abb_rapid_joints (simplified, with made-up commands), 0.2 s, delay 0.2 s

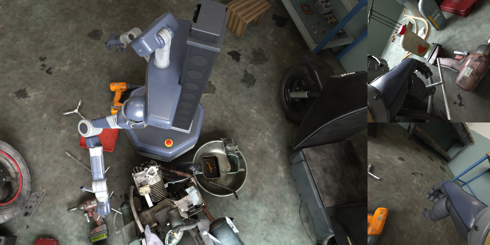R joints 11 -2 19 123 23 -78 -25, 421 -302 335, 20 0 -98, 98 0 20, 30, tips 15 25 125, 21 69 125, 4 69 126, -12 70 122, -27 72 109. L joints 18 53 114 76 -54 -27 -19, 180 615 126, -15 -7 -99, 11 -99 6, 29, tips 15 -25 124, 23 -69 125, 6 -69 126, -10 -40 66, -21 -39 60. Torso joints 22. Base. Camera -104 605 1641, -2 -38 -92, -97 -22 11
T_ROB_R: MoveAbsJ [10.7,-1.7,18.8,122.9,22.6,-77.8,-25.3], v10, fine, tool0;
T_ROB_R: g_MoveTo 29.5;
T_ROB_R: Set_thumb [15.2,24.8,124.7];
T_ROB_R: Set_index [21.3,69.4,125.4];
T_ROB_R: Set_middle [4.1,69.3,125.7];
T_ROB_R: Set_ring [-12.4,70.2,122.0];
T_ROB_R: Set_little [-27.1,71.8,108.9];
T_ROB_L: MoveAbsJ [18.0,53.3,114.2,75.7,-54.2,-27.5,-18.6], v10, fine, tool0;
T_ROB_L: g_MoveTo 29.5;
T_ROB_L: Set_thumb [15.0,-24.6,124.2];
T_ROB_L: Set_index [23.3,-69.0,125.0];
T_ROB_L: Set_middle [6.3,-69.2,125.5];
T_ROB_L: Set_ring [-9.8,-39.9,66.5];
T_ROB_L: Set_little [-21.3,-38.8,59.8];
Set_torso [22.2];
Set_base [0.0,0.0,0.0];

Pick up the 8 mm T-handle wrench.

T_ROB_R: g_MoveTo 29.8;
T_ROB_R: Set_thumb [15.2,24.6,124.7];
T_ROB_R: Set_index [21.2,69.5,125.4];
T_ROB_L: MoveAbsJ [10.2,38.9,107.2,79.6,-25.1,-35.1,-38.3], v300, fine, tool0;
T_ROB_L: g_MoveTo 29.8;
T_ROB_L: Set_thumb [15.5,-24.4,124.5];
T_ROB_L: Set_index [23.3,-69.1,125.0];
T_ROB_L: Set_middle [6.2,-69.4,124.8];
T_ROB_L: Set_ring [-9.9,-39.9,65.8];
T_ROB_L: Set_little [-21.4,-38.9,59.9];
